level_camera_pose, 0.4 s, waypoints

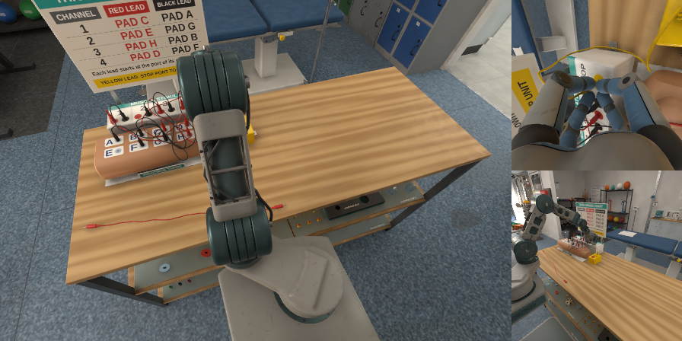R -177 574 709, -20 79 58, -51 42 -75, 10, tips 0 -17 157, 12 0 155, 0 13 155, -17 0 157. Base. Head -18 56. Camera 1526, 0 83 56, 100 0 0
R456644427480579558449542425010t500500500i500500500m500500500r500500500 B500500500 E500500

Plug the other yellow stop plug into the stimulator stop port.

R457644427480579558449542425000t500503499i499500499m500499499r506500497 E501500
